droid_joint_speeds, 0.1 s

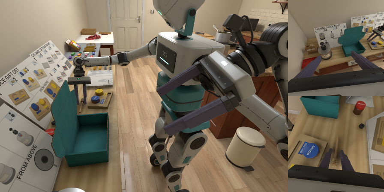R joints 55 34 -43 61 -99 85 -70, 588 -228 872, 7 49 -87, 99 -13 0, 34. L joints -37 69 99 131 -70 95 14, 322 392 1234, 74 -24 -63, -27 -96 5, 128. Torso joints 394. Base. Camera 470 652 1450, -28 -80 -54, -95 30 4

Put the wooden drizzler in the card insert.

[0.00, 0.00, 0.00, 0.00, 0.00, 0.00, 0.00, 0.96, 0.00, 0.00, 0.00, 0.00, 0.00, 0.00, 0.00, 0.00, 0.000, 0.000, 0.000, 0.00]
